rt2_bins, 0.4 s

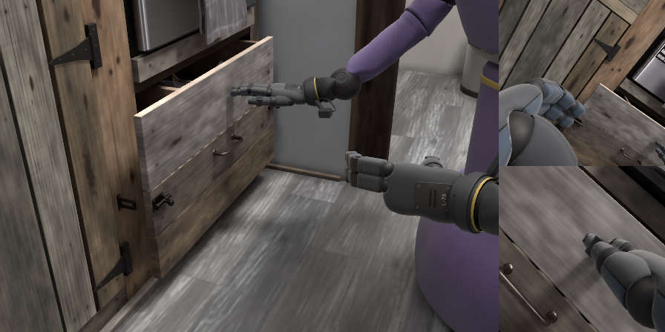R 471 -464 163, 47 -33 -82, 71 -41 58, 26, tips 52 88 63, 26 129 84, 7 129 84. L 514 91 315, -29 -93 -24, -95 30 -1, 83, tips 17 11 104, 26 -92 107, 7 -92 107. Camera 893 599 629, -30 -84 -46, -94 35 -2

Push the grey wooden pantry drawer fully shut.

0 150 107 127 127 126 123 177 128 128 128 128 128 129 128 127 128 128 128 128 128 128 128 0 128 128 128 128 128 128 128 128 128
